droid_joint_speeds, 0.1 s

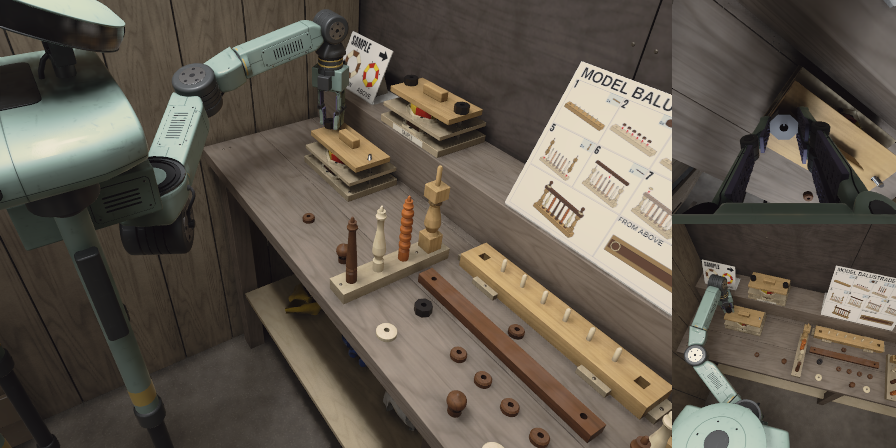R joints -62 107 85 63 77 102 -38, 770 303 120, 0 0 -100, 57 -82 0, 32. Torso joints 618. Base. Camera 113 -821 763, 41 68 -61, 86 -51 0

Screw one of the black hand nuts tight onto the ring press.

[0.03, -0.07, -0.09, -0.05, 0.08, 0.09, 2.16, 1.00, 0.000, 0.000, 0.000, 0.00]
